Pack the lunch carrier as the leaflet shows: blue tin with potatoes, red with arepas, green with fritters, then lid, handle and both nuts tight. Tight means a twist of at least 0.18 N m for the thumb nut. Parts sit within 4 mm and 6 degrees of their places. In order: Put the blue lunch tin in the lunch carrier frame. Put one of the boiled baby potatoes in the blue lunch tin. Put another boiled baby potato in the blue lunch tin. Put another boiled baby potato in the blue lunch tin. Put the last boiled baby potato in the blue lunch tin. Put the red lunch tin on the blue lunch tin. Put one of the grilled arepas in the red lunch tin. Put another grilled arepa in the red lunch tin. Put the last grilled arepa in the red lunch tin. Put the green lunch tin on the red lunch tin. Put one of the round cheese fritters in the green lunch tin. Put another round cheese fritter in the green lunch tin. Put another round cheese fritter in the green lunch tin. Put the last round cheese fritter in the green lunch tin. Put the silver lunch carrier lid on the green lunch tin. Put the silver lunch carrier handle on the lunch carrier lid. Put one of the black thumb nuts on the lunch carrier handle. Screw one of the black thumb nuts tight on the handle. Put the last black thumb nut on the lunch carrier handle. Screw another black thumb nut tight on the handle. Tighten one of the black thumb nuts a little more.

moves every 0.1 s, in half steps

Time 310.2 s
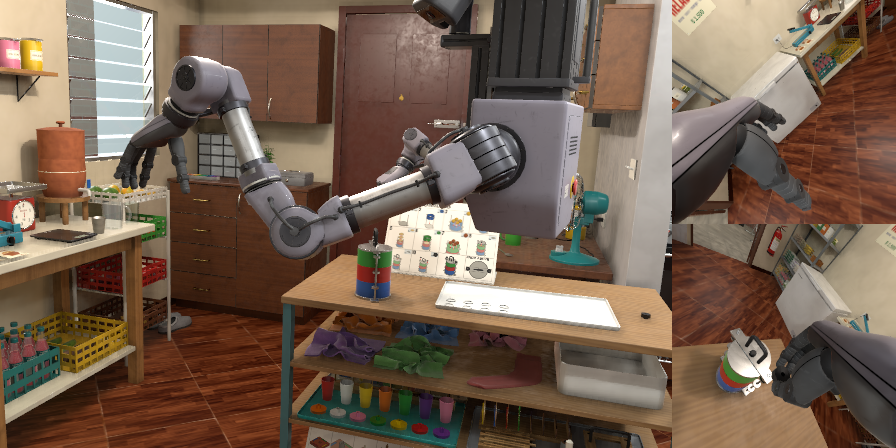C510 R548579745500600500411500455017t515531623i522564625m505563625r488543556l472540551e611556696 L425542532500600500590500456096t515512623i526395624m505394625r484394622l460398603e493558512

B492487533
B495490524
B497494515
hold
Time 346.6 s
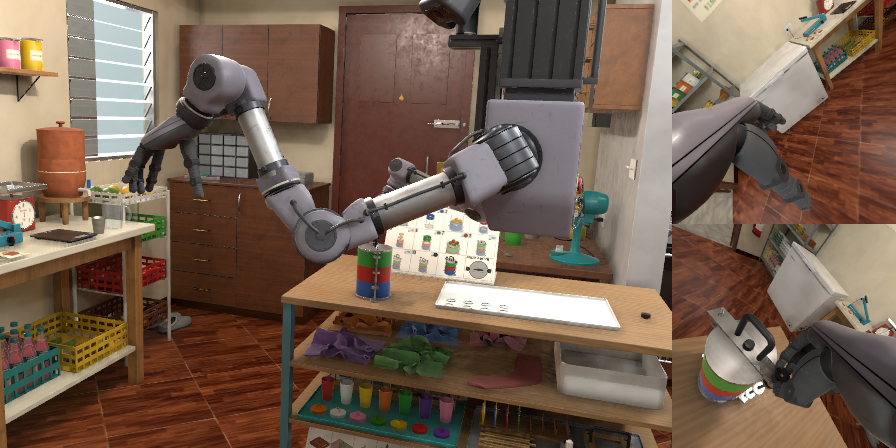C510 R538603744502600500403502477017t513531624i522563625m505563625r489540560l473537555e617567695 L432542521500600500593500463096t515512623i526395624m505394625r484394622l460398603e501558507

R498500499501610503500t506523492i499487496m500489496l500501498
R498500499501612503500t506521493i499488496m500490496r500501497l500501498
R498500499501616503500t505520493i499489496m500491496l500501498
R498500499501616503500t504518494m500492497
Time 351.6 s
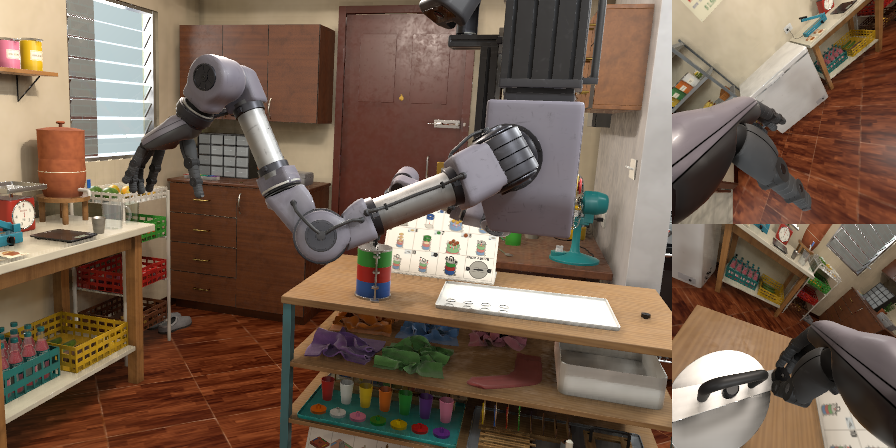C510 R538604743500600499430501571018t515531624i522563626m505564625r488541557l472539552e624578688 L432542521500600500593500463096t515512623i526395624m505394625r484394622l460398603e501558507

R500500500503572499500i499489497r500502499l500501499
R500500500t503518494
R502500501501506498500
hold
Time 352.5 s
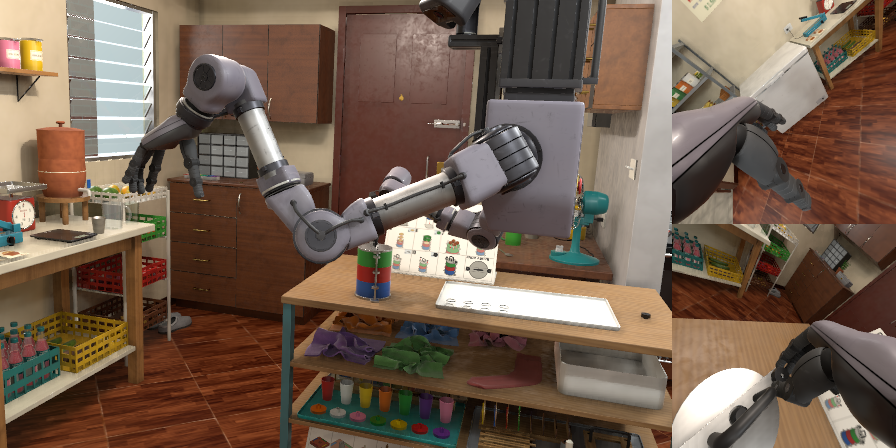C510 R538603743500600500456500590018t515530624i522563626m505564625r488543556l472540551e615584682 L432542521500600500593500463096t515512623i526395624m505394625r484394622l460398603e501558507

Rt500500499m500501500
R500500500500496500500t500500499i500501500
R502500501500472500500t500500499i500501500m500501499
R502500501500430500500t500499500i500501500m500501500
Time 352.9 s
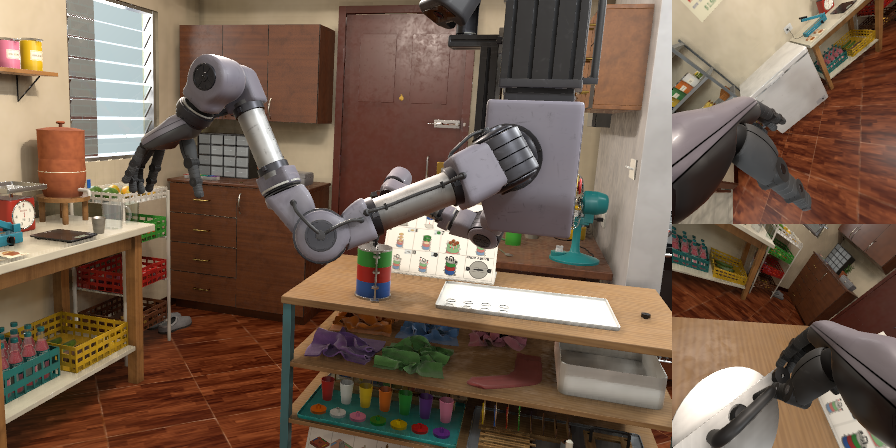C510 R538604743500600500449500586022t515528624i522565626m505566625r488543556l472540551e618582683 L432542521500600500593500463096t515512623i526395624m505394625r484394622l460398603e501558507

R502498501500398500500t500495501i500505500m500505500
R500496500500388500500t500494500i501505499r500498504l500499504
R500496500499388502500t500497500m500503500r500499505l501497505
R501498503499392502500r500499505l501498506
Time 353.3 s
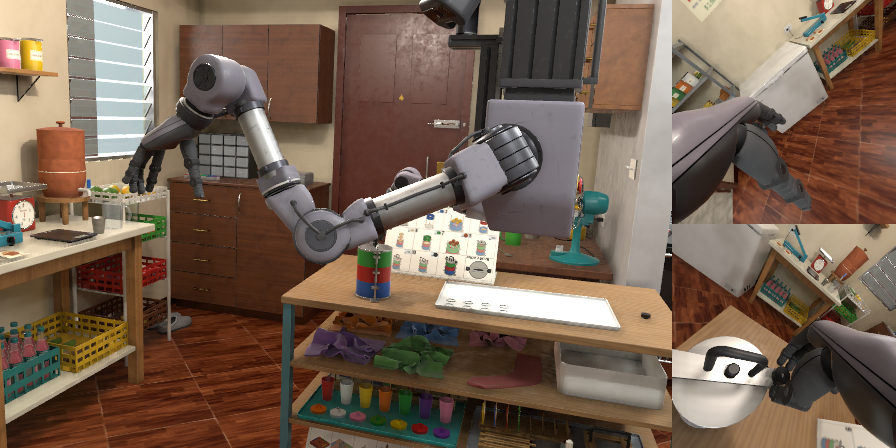C510 R538604743501600500404501527032t515523624i523570625m505570625r488542559l473539554e628569693 L432542521500600500593500463096t515512623i526395624m505394625r484394622l460398603e501558507

R501498503499390502500r500499505l500499504
R498496496499388502500r500499505l500500503
R496494492499394502500i500499500r500499504
R496496495497418501500l500500501
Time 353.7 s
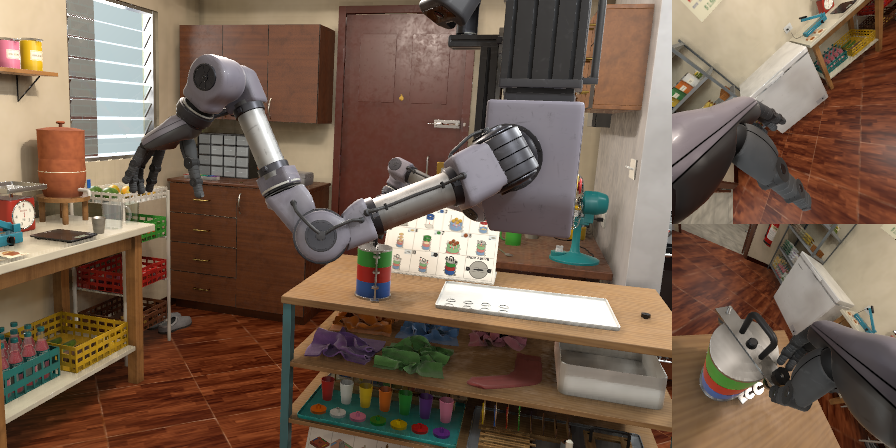C510 R538603743500600501413500451032t515524624i523570625m505570625r489541565l473538559e608565696 L432542521500600500593500463096t515512623i526395624m505394625r484394622l460398603e501558507

R498500499498444499500
R502502504499456497500
R501502506501458498500
R499500504501460498500
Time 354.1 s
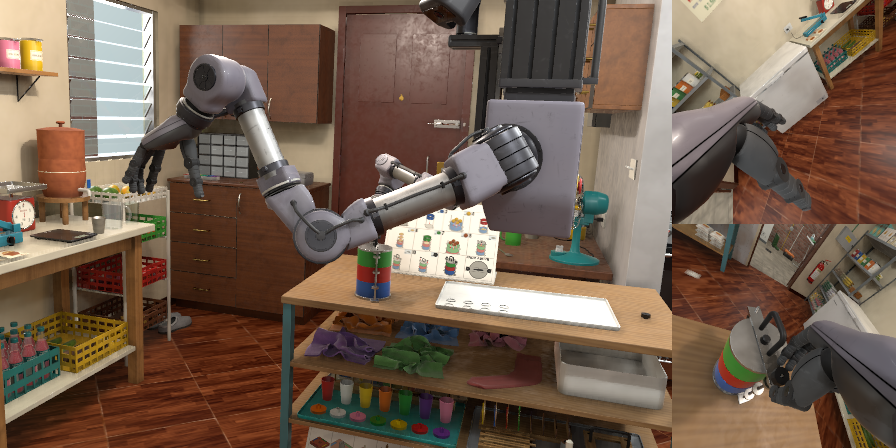C510 R538604744499600500436499423031t515524624i523570625m505570625r489540566l473538559e590556695 L432542521500600500593500463096t515512623i526395624m505394625r484394622l460398603e501558507

R500500500499472497500
R499498497
hold
R501500498501500498500
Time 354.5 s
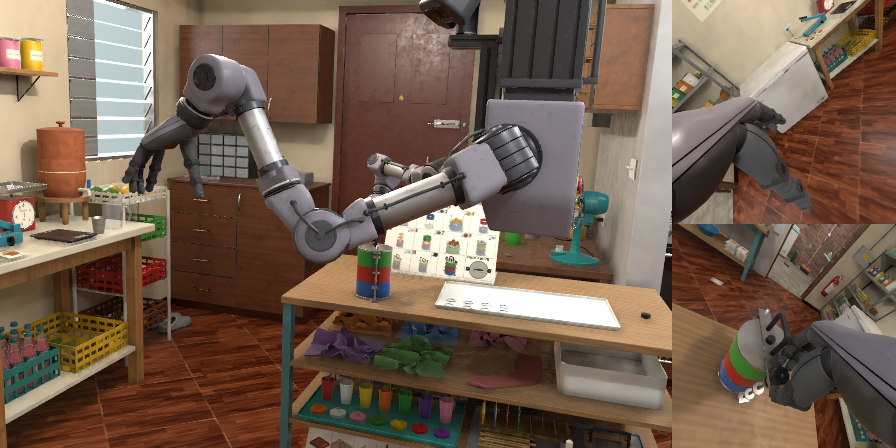C510 R539604744500600499446500416031t515524624i523570625m505570625r489540566l473538559e582547695 L432542521500600500593500463096t515512623i526395624m505394625r484394622l460398603e501558507

hold
hold
R500500500500502500500m500498500
Rt500504500i500496500m500495500
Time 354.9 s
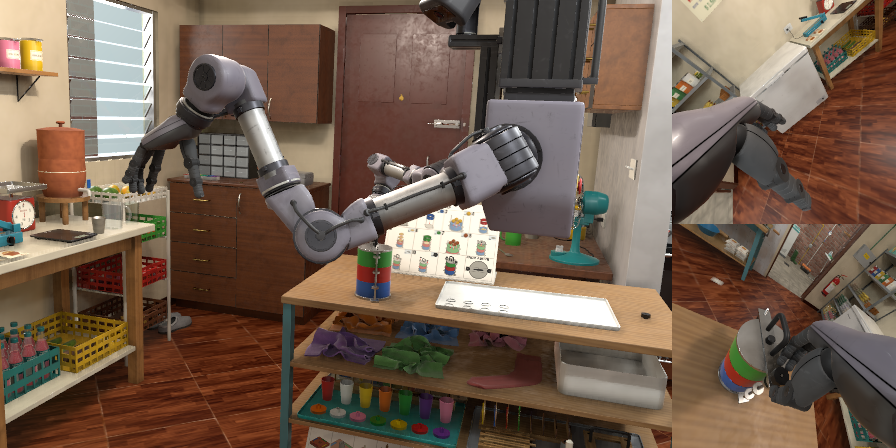C510 R538603744500600500445500416031t515524624i523570625m505570625r489540566l473538559e583549695 L432542521500600500593500463096t515512623i526395624m505394625r484394622l460398603e501558507

R502502501500502500500t500508500m500495500
R501500503500504500500t500504500i500496500m500495500
R500500500t500503500i500496500m500495500
R501500498500506500500t500504499i500498500m500497499
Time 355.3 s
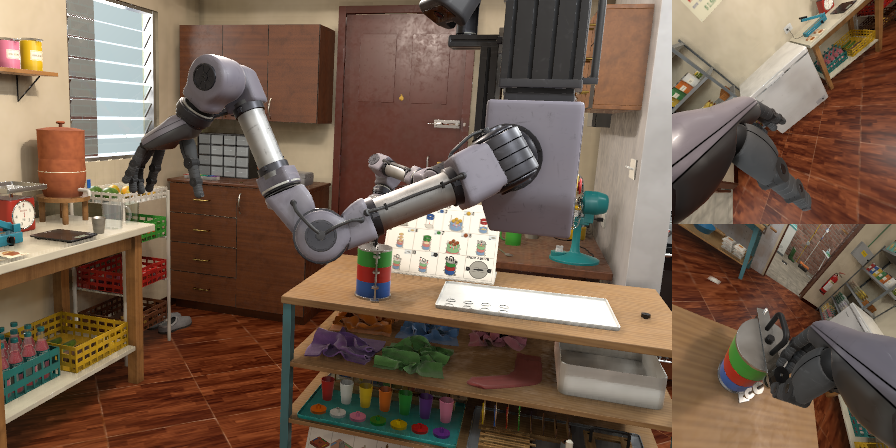C510 R538603744500600500444500417021t515528624i522566625m505564626r489540566l473538559e584550695 L432542521500600500593500463096t515512623i526395624m505394625r484394622l460398603e501558507

R501500498500526500500t502517495i499492498m500492496r500500498l500500498
R501500498500546500500t503529489i499487496m500488494r500500497
R499500494500556500500t504529488i499486495m500487494r500500497l500500497
R499500494499564502500t505529488i499485495m500486494r500500497
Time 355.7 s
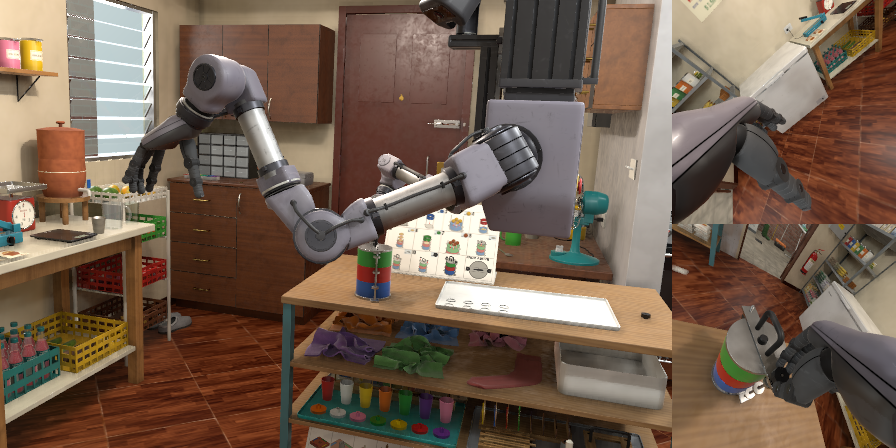C510 R538603744501600501423501436017t513531624i522564625m505563625r489540563l473538557e599562695 L432542521500600500593500463096t515512623i526395624m505394625r484394622l460398603e501558507

R498500496499584502500t506528489i499486495r500500497l500500498
R498500499499604502500t506527490i499487496m500487495r500500497l500500498
R498500499499612502500t506525490i499488496m500489495r500500497l500500498
R498500499501612503500t505523492i499489497m500490496r500501497l500501498
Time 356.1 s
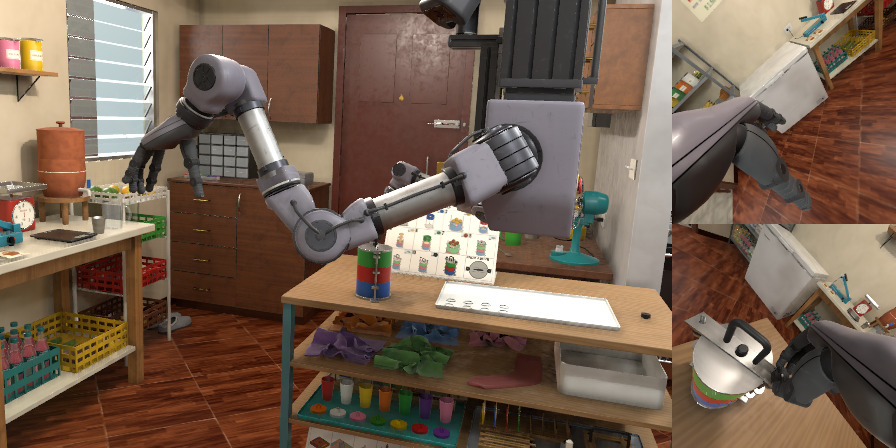C510 R538604744502600500400502499017t514531624i522564625m505563625r489540559l473538554e623567695 L432542521500600500593500463096t515512623i526395624m505394625r484394622l460398603e501558507

R498500499501612503500t505521493i499490497l500501498
R498498499501616503500t504520493m500491496r500501498l500501498
R497500501502616501500t504519494r500501498l500501498
R497500501502608501500i499490497m500491497r500501499
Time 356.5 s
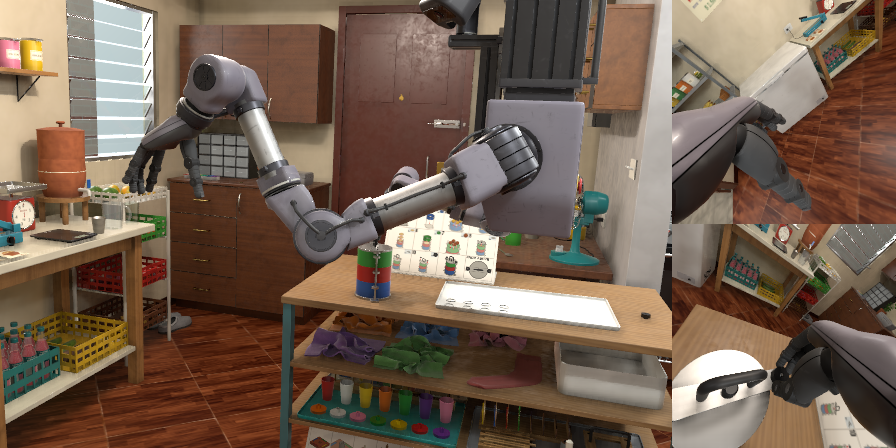C510 R538604744500600499430501572018t515531624i522565625m505563625r488542556l472539552e624578688 L432542521500600500593500463096t515512623i526395624m505394625r484394622l460398603e501558507

R498500499502570501500m500492497r500501499l500501499
R498500499503530499500
R498500499501506498500
hold
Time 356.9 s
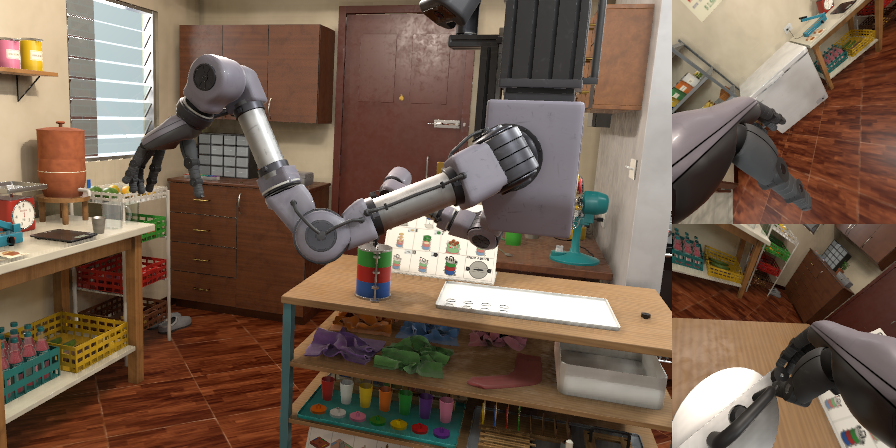C510 R538603743500600500456500590018t514531624i522565625m505563625r488543555l472540551e616584682 L432542521500600500593500463096t515512623i526395624m505394625r484394622l460398603e501558507

Rt503514496i499492498m500493498
Rt501505499i500497499m500498499
R499500502500498500500t500499500i500501500m500501500
R500500500500496500500
R500500500500490500500i500501500m500501500
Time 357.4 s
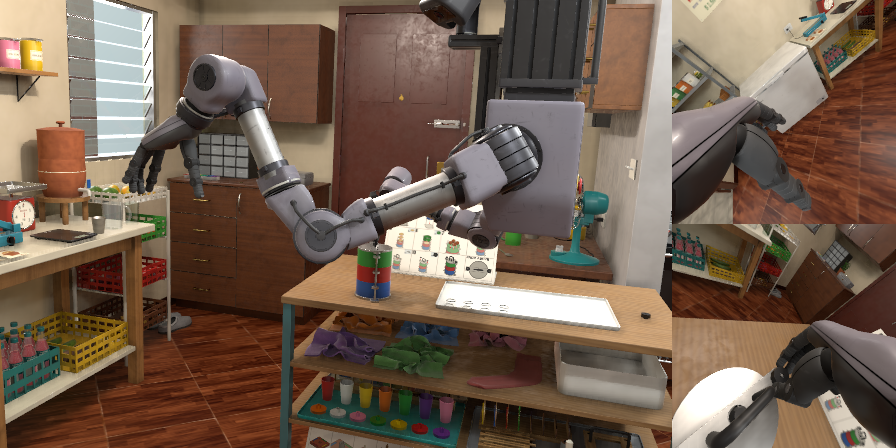C510 R538603744500600500455500589021t514529624i522566625m505564626r488543555l472540551e616584682 L432542521500600500593500463096t515512623i526395624m505394625r484394622l460398603e501558507

R500500500500452500500t501500500i500501500m500501500
R500500500500410500500t500497500i500503500m500503500
R502498501500392500500t500494500i500504500m500505500r500499503l500499502
R500496500499388502500t500495500i500502500r500499505l500499504
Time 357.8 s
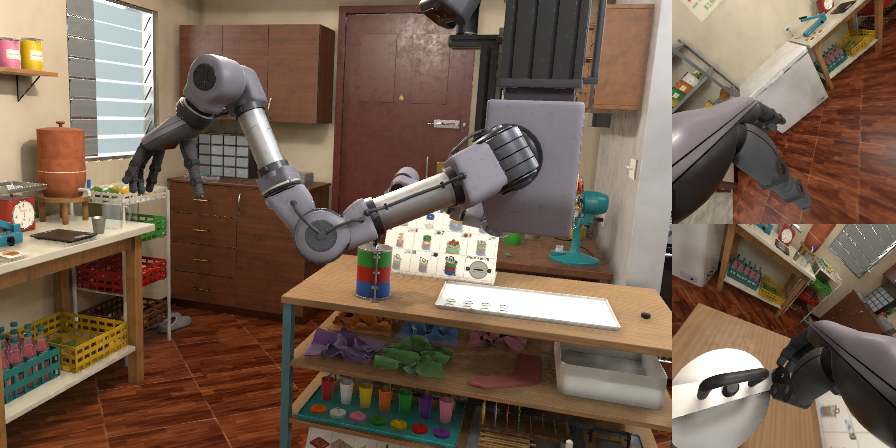C510 R538604743501600500416501554027t514526624i522569625m505568626r488542556l472540551e627574690 L432542521500600500593500463096t515512623i526395624m505394625r484394622l460398603e501558507

R501498503499390502500t500498500i500501500m500502500r500499506l500499505
R499498504499390502500r500499506l500499505
R498496499499388502500r500499505l500499504
R497496493499388502500l500499503
